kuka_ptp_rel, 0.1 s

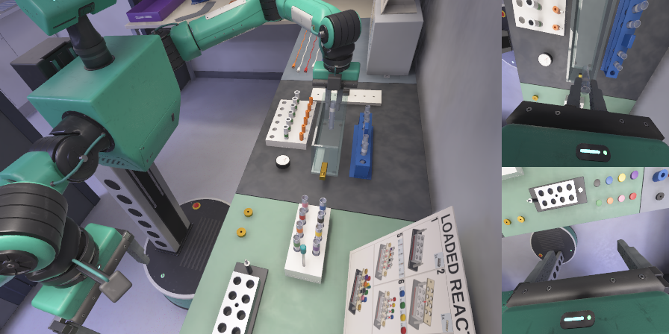R joints 10 95 18 119 -71 112 -147, 381 -480 321, 0 0 -100, 0 -100 0, 110. L joints 102 30 -92 86 -79 95 -34, 641 133 240, -1 -1 -100, 100 0 -1, 15. Torso joints 630. Base. Camera 680 -546 748, -30 61 -74, 95 28 -15

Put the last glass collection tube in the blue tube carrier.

L: PTP_REL {A1 -0.06, A2 -3.26, A3 -0.17, A4 -6.23, A5 -0.13, A6 0.36, A7 -2.97}
L: GRIP(11.1)
